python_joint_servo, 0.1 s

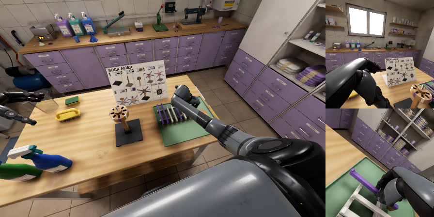R joints 20 31 -26 76 3 -99 114, 554 -405 59, 0 1 -100, -8 -100 -1, 5, tips 17 36 124, 24 58 124, 6 57 125, -13 41 58. L joints -6 72 17 114 107 -52 18, 539 333 378, 7 -69 -72, -99 7 -16, 96, tips 17 13 122, 29 -106 123, 6 -107 125, -18 -107 121. Torso joints 848. Base. Head -20 52. Camera 122 -26 716, 58 -21 -78, -34 -94 0
right.servo_j([0.357, 0.541, -0.458, 1.327, 0.061, -1.720, 1.987])
right.gripper.move(0.005)
right.move_thumb(0.017, 0.036, 0.124)
right.move_index(0.024, 0.058, 0.124)
right.move_middle(0.006, 0.057, 0.125)
right.move_ring(-0.013, 0.041, 0.058)
left.servo_j([-0.109, 1.255, 0.299, 1.984, 1.866, -0.909, 0.316])
left.gripper.move(0.096)
left.move_thumb(0.017, 0.013, 0.122)
left.move_index(0.029, -0.106, 0.123)
left.move_middle(0.006, -0.107, 0.125)
left.move_ring(-0.018, -0.107, 0.121)
torso.move(0.848)
base.move(0.000, 0.000, 0.000)
head.move(-0.350, 0.900)

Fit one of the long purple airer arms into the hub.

right.servo_j([0.352, 0.559, -0.429, 1.439, 0.059, -1.807, 1.941])
right.gripper.move(0.000)
right.move_thumb(0.018, 0.052, 0.118)
right.move_index(0.023, 0.051, 0.122)
right.move_middle(0.006, 0.048, 0.121)
right.move_ring(-0.013, 0.042, 0.056)
left.servo_j([-0.110, 1.254, 0.301, 1.983, 1.867, -0.909, 0.314])
